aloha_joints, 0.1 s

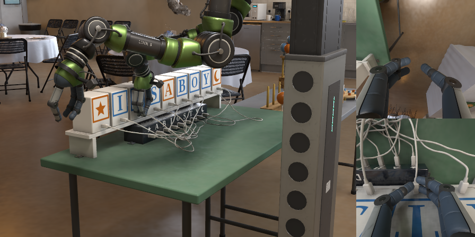R joints -43 28 51 -32 -103 -51, 493 78 916, 5 0 -100, -7 100 0, 5, tips 0 -11 145, 12 9 146, -12 12 148. L joints 51 1 105 -16 -67 -134, 380 590 1022, 26 0 -97, 0 100 -1, 21, tips 0 19 146, 12 -19 146, -12 -19 146. Torso joints 813. Base. Camera -579 1534 1328, 52 -82 -24, -85 -53 -1
[0.892, 0.014, 1.839, -0.271, -1.168, -2.345, 0.17, 0.000, 0.019, 0.146, 0.012, -0.019, 0.146, -0.012, -0.019, 0.146, -0.747, 0.494, 0.883, -0.566, -1.790, -0.885, 0.04, 0.000, -0.011, 0.145, 0.012, 0.009, 0.146, -0.012, 0.012, 0.148, 0.813, 0.000, 0.000, 0.000]

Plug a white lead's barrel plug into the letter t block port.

[0.893, 0.014, 1.840, -0.271, -1.168, -2.346, 0.17, 0.000, 0.020, 0.146, 0.012, -0.019, 0.147, -0.012, -0.019, 0.147, -0.749, 0.490, 0.891, -0.568, -1.791, -0.880, 0.00, 0.000, 0.004, 0.138, 0.012, -0.003, 0.142, -0.012, -0.004, 0.141, 0.813, 0.000, 0.000, 0.000]
